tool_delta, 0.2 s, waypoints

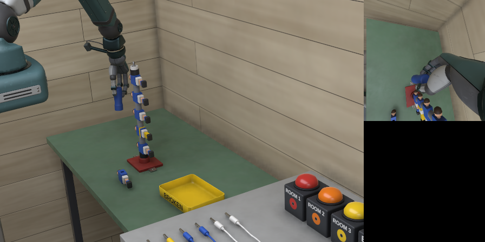R -276 663 1994, -12 91 -39, 29 41 86, 27, tips 15 26 124, 21 67 125, 4 68 125. Base. Camera 1600, -3 37 93, 100 8 0

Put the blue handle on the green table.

R510533539497500499486t501513497i499491497m500496498 B500500500
